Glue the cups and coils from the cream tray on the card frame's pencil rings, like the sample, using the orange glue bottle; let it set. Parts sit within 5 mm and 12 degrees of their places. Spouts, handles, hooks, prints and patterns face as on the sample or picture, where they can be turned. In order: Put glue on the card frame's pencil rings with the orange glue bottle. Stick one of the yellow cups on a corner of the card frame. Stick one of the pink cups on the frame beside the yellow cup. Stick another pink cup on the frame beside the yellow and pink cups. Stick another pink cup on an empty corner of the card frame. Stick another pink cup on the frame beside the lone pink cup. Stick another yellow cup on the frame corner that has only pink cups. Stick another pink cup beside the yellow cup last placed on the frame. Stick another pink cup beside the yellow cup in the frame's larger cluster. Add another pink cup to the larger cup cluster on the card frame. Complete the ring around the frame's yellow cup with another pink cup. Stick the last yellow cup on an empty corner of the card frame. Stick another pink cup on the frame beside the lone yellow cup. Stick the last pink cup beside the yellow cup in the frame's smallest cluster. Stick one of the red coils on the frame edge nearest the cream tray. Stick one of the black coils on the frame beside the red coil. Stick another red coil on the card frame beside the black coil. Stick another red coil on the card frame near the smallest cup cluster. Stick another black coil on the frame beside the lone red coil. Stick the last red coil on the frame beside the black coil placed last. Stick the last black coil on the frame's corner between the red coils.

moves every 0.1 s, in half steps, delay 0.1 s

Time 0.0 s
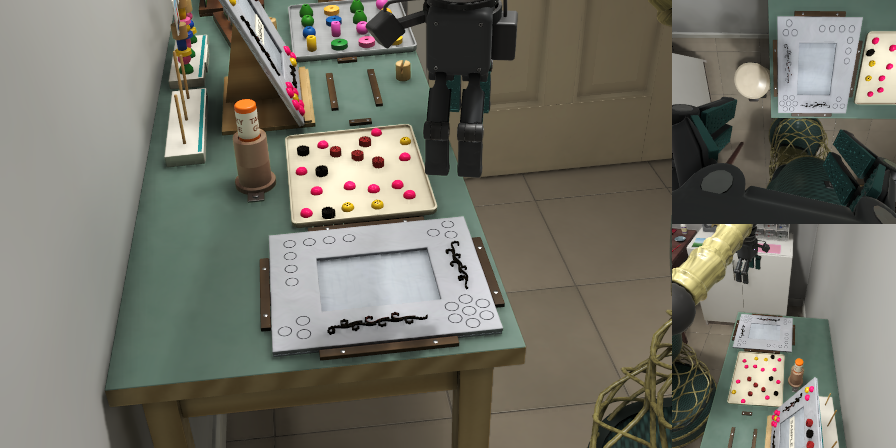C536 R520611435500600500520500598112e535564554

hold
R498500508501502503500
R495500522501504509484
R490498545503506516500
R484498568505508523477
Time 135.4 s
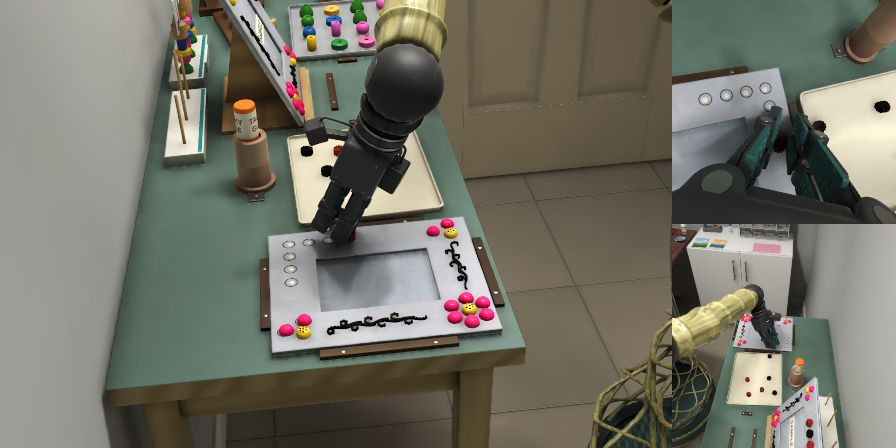C536 R486664479461591517540500592021e536572579

hold
hold
R500498500
R500488500
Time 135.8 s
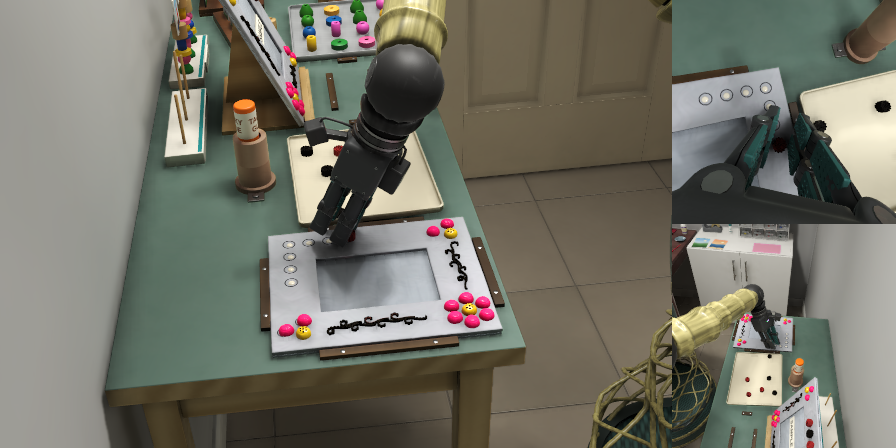C536 R486664479461591517540500592023e536572579

R499476502e506496506
R498462514e515490518
R494454530500502500500e524486531
R490456558
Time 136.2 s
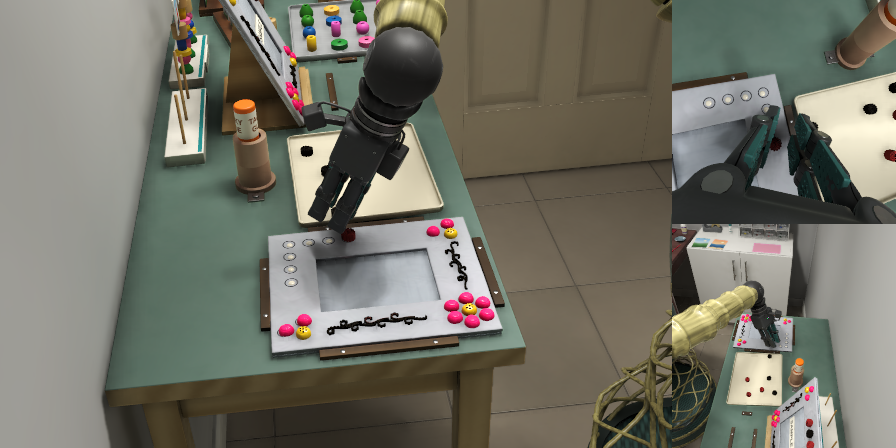C536 R485657482461591517540500592023e539570583

R487470580500502500500
R482486595500504500500
R481496597500504500503
R483504598
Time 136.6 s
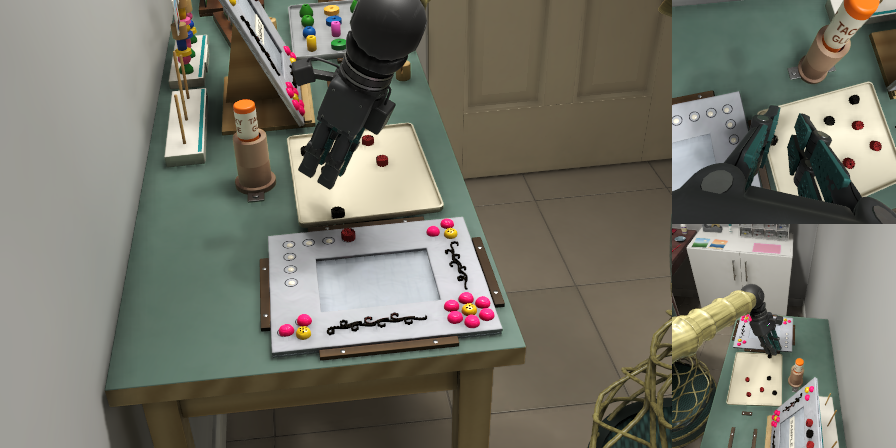C536 R482653501462591517542500591025e548571599

R484510594502502501500e534524570
R487520580502504501500
R489530560
R493530534
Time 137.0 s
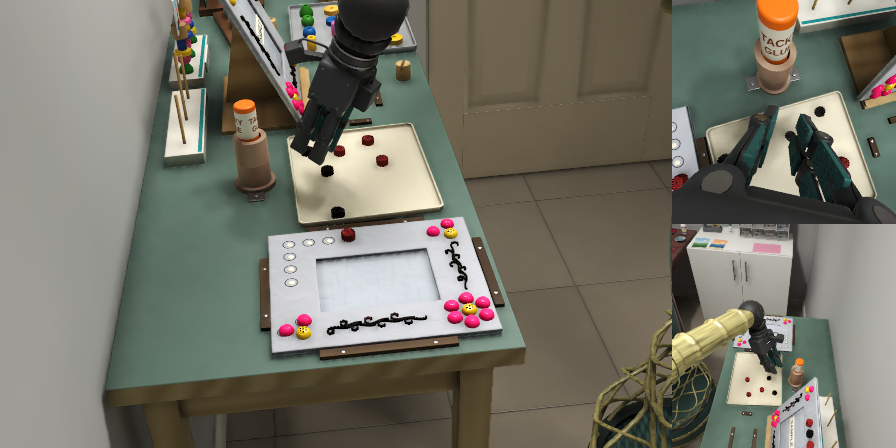C536 R478657518462591518544500590026e554576611

R498526514500502500500
R499516504
R500504500
hold
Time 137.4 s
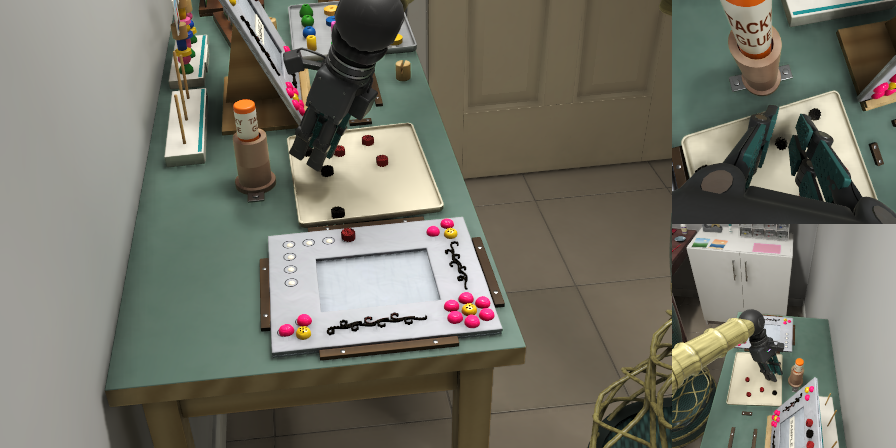C536 R478660520462591519545500590026e554577613

hold
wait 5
R502508501
R503516503
R503520505
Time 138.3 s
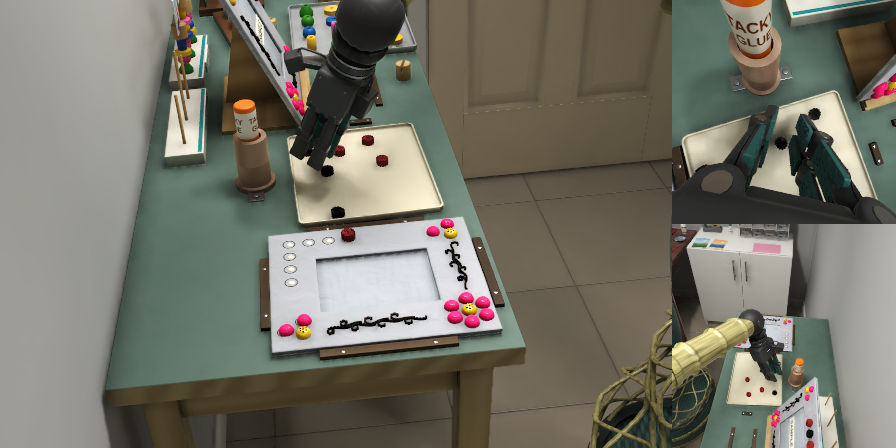C536 R478661520462591519545500590026e553578613

R501518503
R502514501
R500510500
R500506500
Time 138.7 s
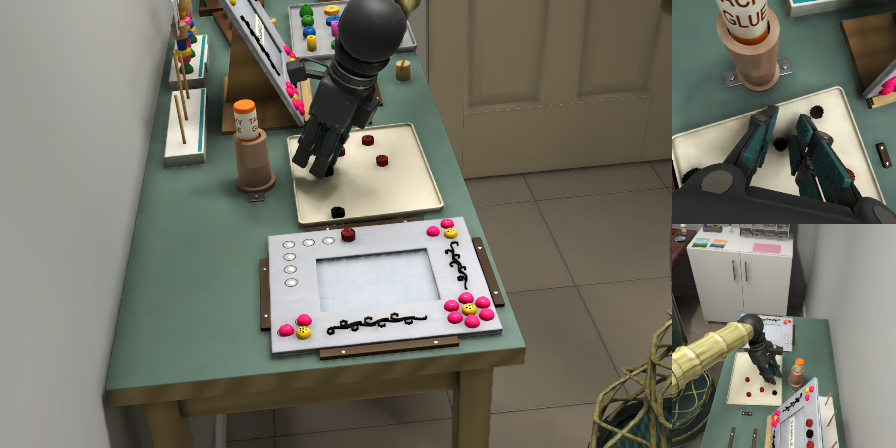C536 R479665521462591519544500590026e553579613

R500504500
R500502500500500500490
hold
hold
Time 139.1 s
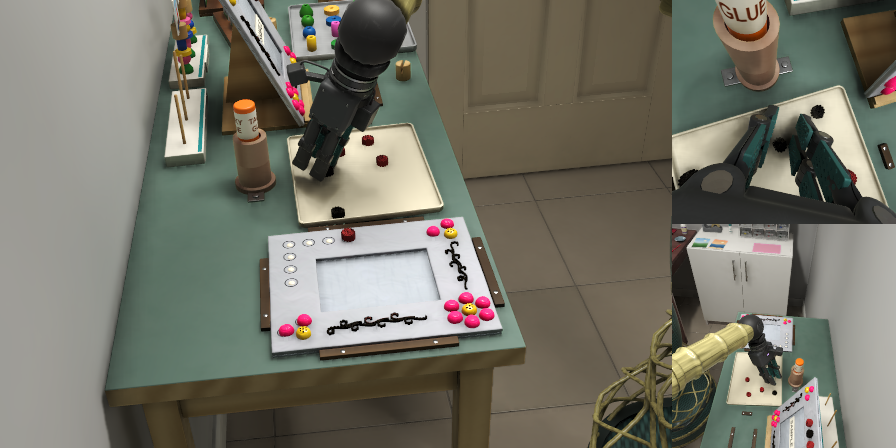C536 R479665521462591519544500590021e553579613

R501500498500500500496
hold
hold
hold
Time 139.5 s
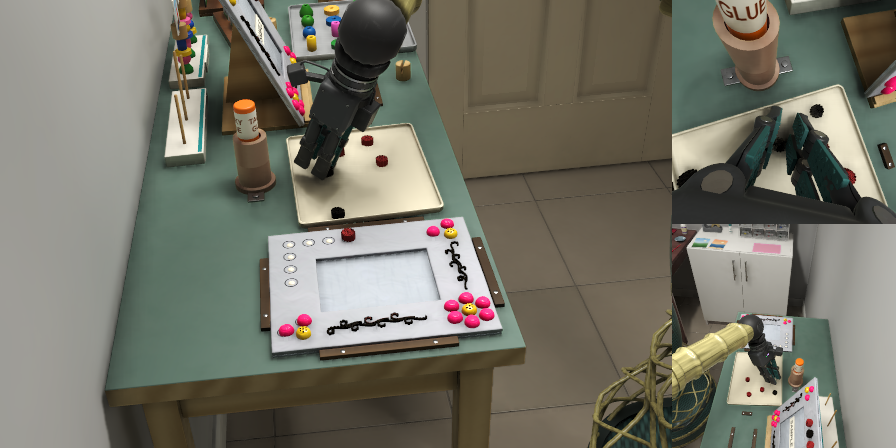C536 R479665521462591519544500590017e553579613

R500488500
R499474497
R499456489
R500448475
R502452444500498500500e483476461
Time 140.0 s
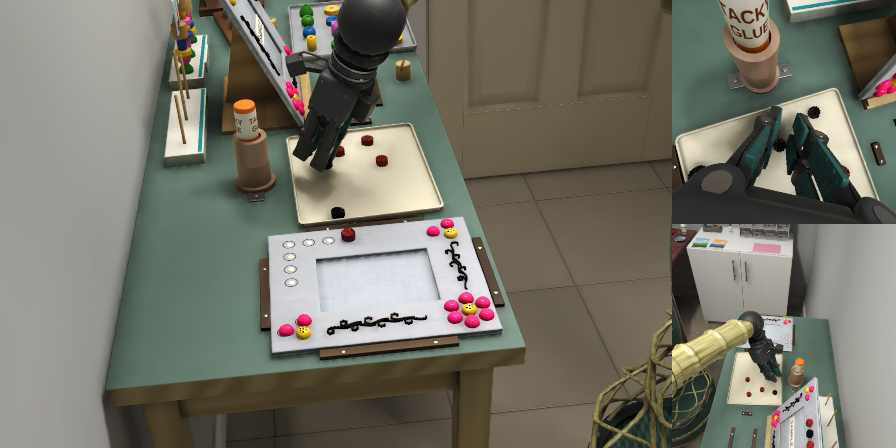C536 R479659519462591519544500590017e554575611

R502464417e467478441
R501480401502498501500e458480423
R502492398500496500500
R502502398500496500500
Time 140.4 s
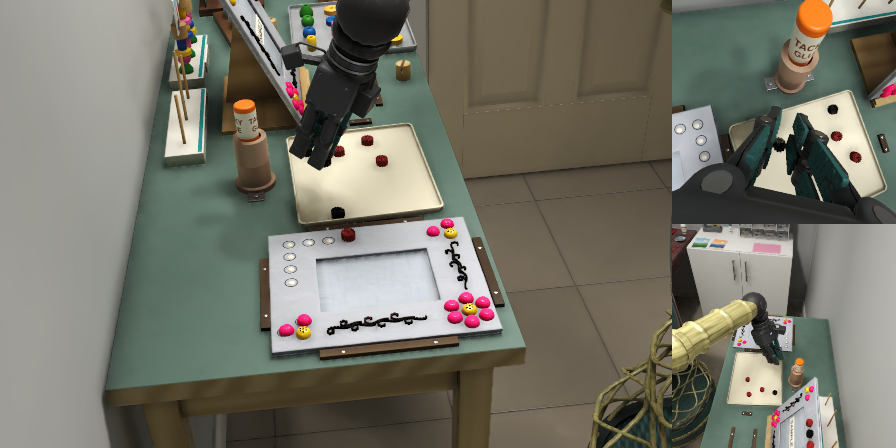C536 R479652501462591519543500590017e546571596

R503508402
R503516415500496500500
R503522432
R501526458
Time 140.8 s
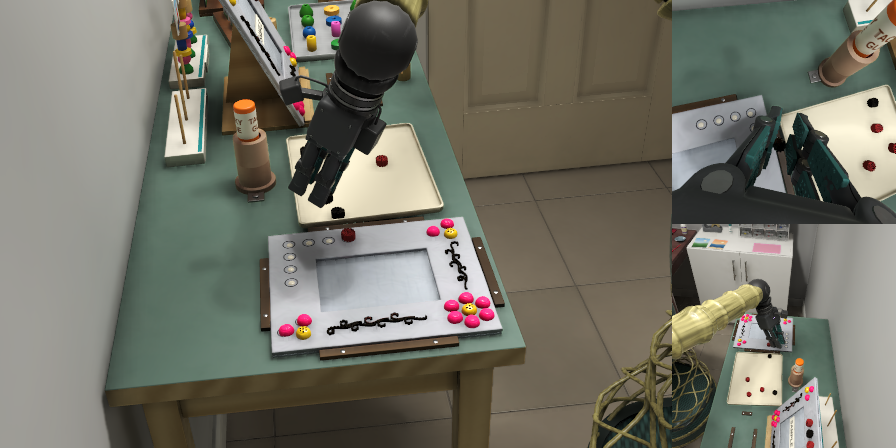C536 R480655482462591518541499591017e538570580

R501526479497498501500
R500514494
hold
R500500500
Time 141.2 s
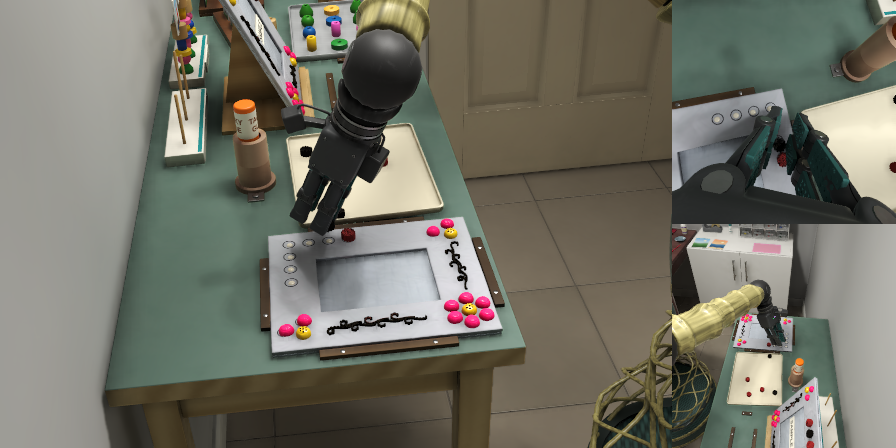C536 R480659478461591517540500592017e536572578

hold
hold
hold
R502508501
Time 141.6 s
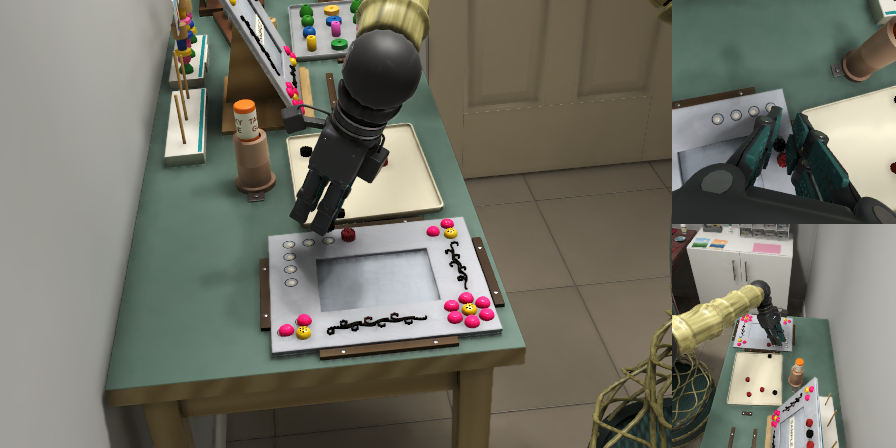C536 R480659478461591517540500592017e536572578

R502516501
R500520500
R500518500
R500514500
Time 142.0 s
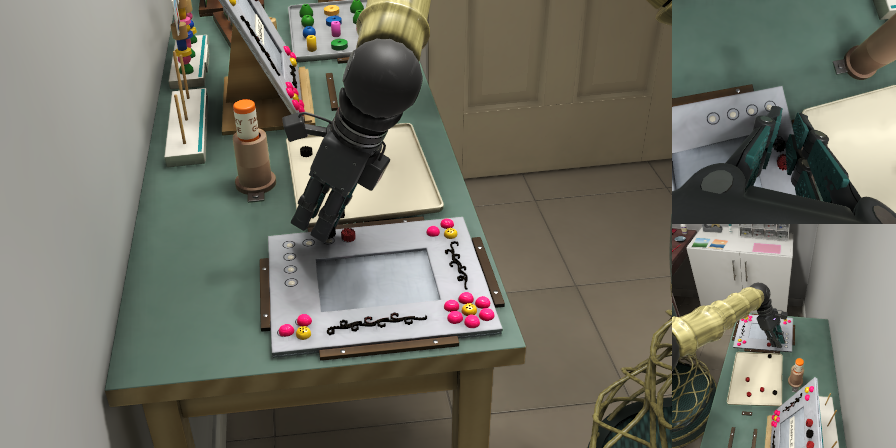C536 R480663478461591517540500592017e535573578

R500508500e494510500
R501504498
R501502498500500500510
R500502500500500500505
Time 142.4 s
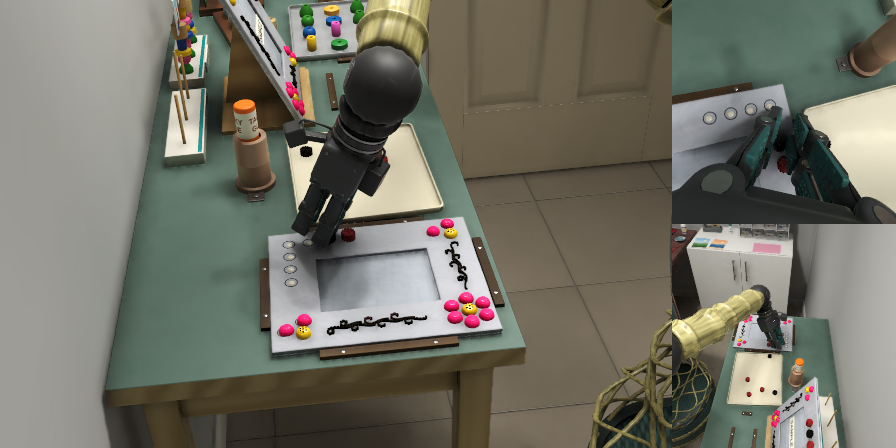C536 R480664478461591517540500592018e534574578

hold
R500500500
R500498500
R501486498
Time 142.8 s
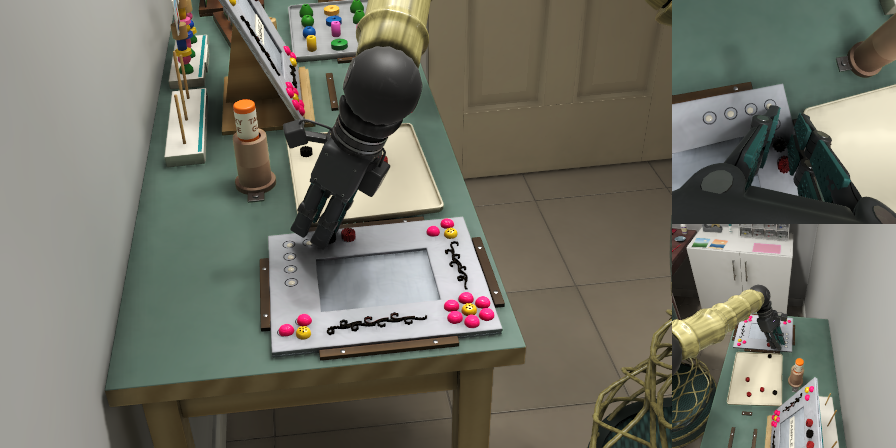C536 R480664478461591517540500592023e534574578

R501470503
R508452520
R516446541500502500500
R530454571500504500500
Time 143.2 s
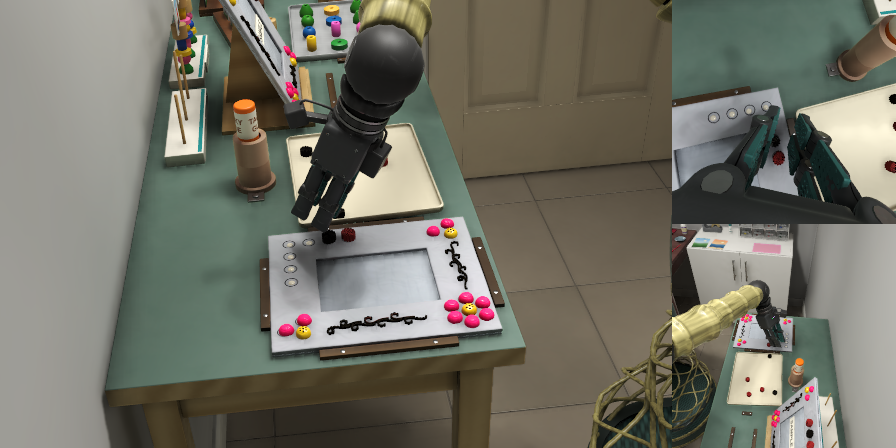C536 R481655482461591517541500591023e539570583

R539470593501504498500
R542486604501504498500e559500597
R543496607500506500503e561508598
R543506607502506501500e562512594
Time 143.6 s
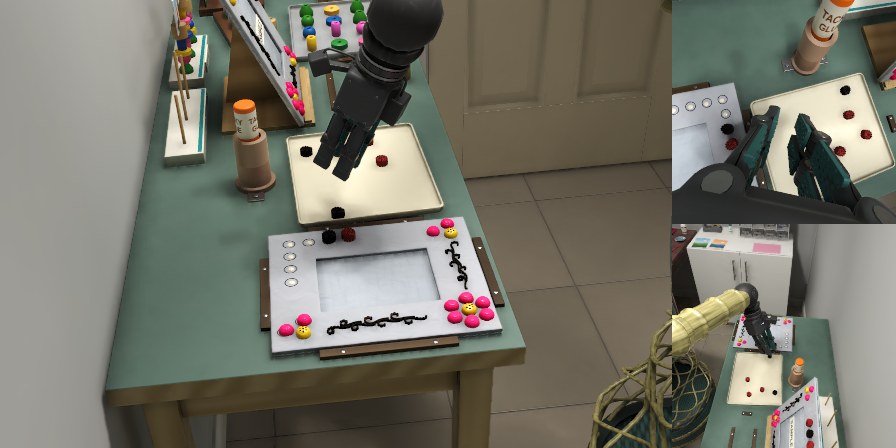C536 R490651503462591518543501590023e552569603

R544510605503504499500
R538524590501504498500
R529534573501506498500
R517538544
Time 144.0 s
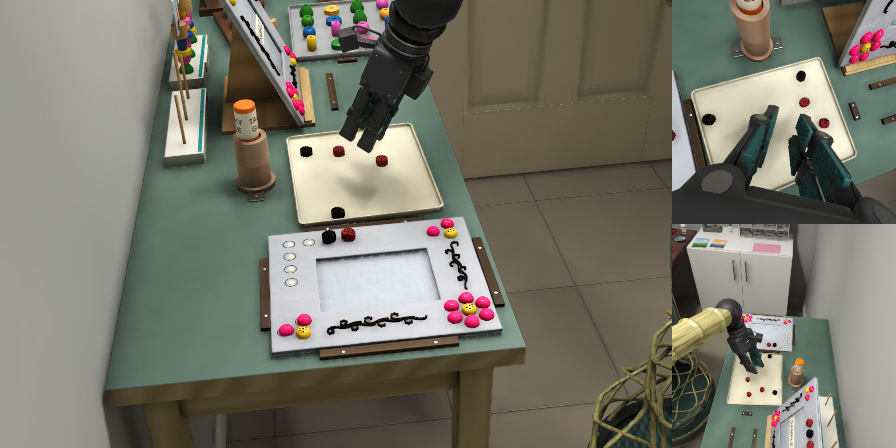C536 R498656523462591519546501589026e563573619

R508532520502504501500
R503520505
hold
hold
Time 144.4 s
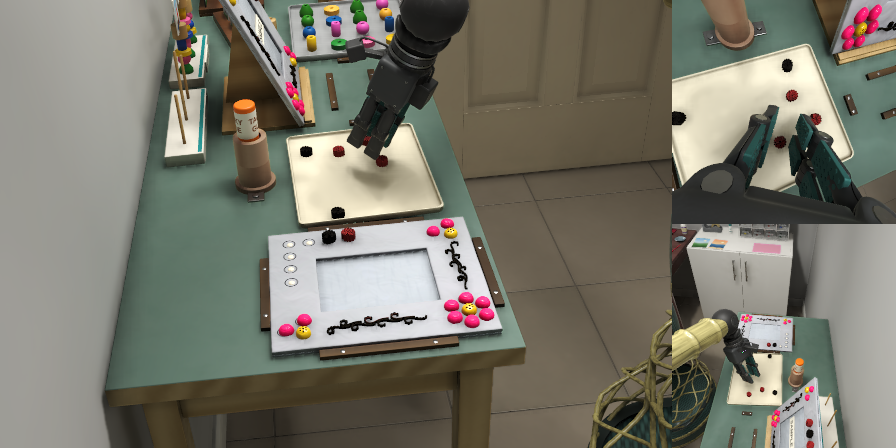C536 R499660525462590520548500588026e564575621

hold
R501508503
R501516503
R501520503
R500518500
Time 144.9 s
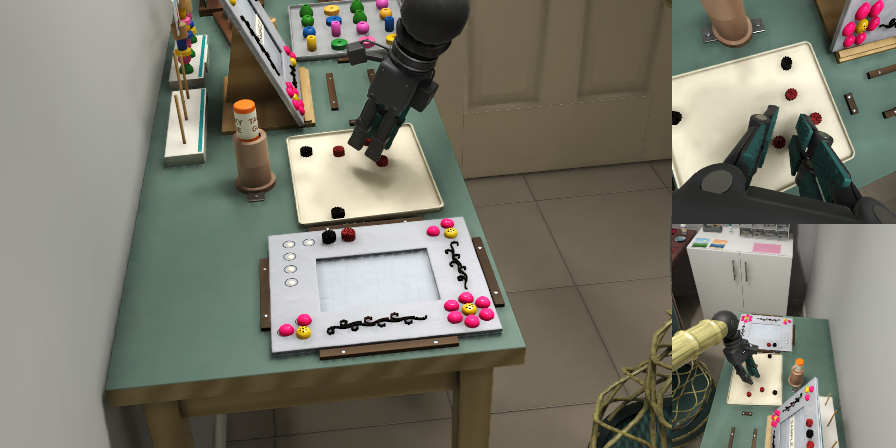C536 R499662526462590520548500588026e563576621

R500514500e494514504
R500510500
R500506500
hold
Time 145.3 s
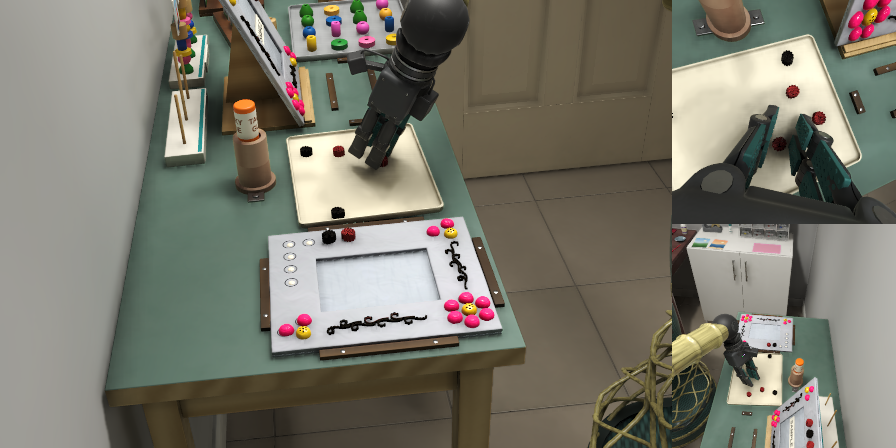C536 R499665526463590520548500588026e562578622

R501500498500500500490
hold
hold
R500500500
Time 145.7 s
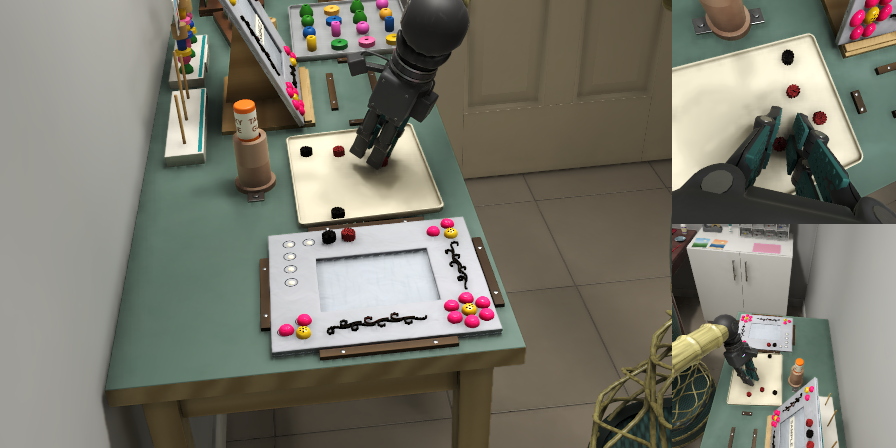C536 R499665526463590520548500588018e562578621

hold
R500500500500500500497
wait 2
R500488500
R499472497
R495454490
R488444477501498498500
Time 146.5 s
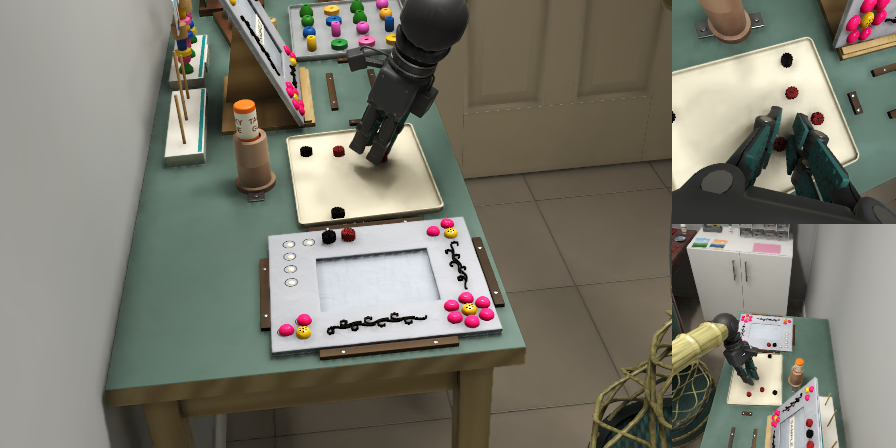C536 R499662526462590520548500588017e563575621

R474448451501496498500
R461462426500496500500
R451480410500496500500e439486423
R451490406500496500500e434494418
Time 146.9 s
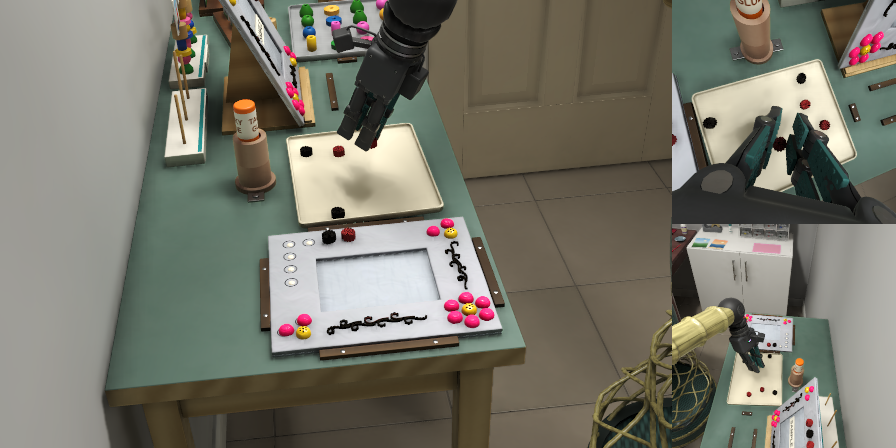C536 R493652514463591519546500589017e556570609

R451498406500496500500e437496414
R451500406499496502500e444500414
R451504406499496502500e446504415
R451512410499496502500e449510418
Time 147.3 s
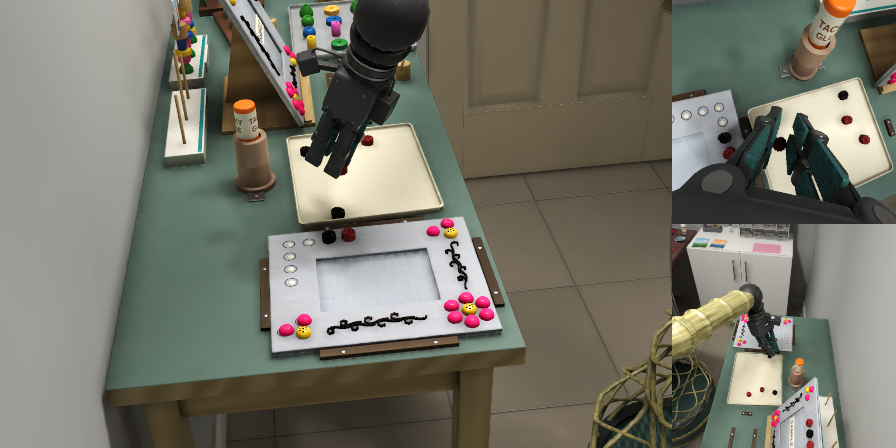C536 R482651494463591519543499590017e543570590

R458520423499496502500
R469528439499494502500
R480530464
R490528484
